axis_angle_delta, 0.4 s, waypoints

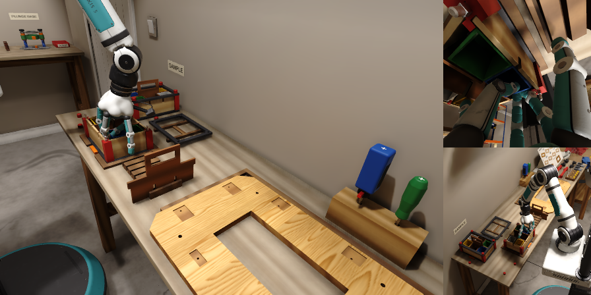R 369 -224 80, -23 23 -95, -96 12 26, 0, tips 0 -5 144, 90 -29 145, 6 7 147, -5 7 148, -100 -33 140. Base. Camera 19 -942 484, 68 53 -51, 64 -77 7

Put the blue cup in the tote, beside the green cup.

position: 0.0 0.0 0.0; rotation: -0.55 -0.83 -0.06 0.2; gripper: 0.7; thumb: 0.0 1.4 -1.0; index: 0.0 0.0 0.0; middle: -0.9 -1.1 -0.9; ring: 1.1 -1.2 -1.1; little: 0.0 0.0 0.1
base: 0.0 0.0 0.0
